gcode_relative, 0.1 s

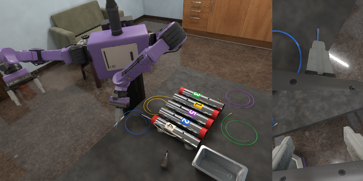R 410 -393 309, 58 40 -70, 57 -82 0, 94. L 394 -61 63, 55 -25 -80, -41 -91 0, 0. Base. Camera 970 81 737, -76 -3 -65, 8 99 -13

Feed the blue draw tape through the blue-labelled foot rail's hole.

T2 G91 G1 X0.5 Y-0.6 Z21.5 A0.9 B1.6 C0.0 S0.0
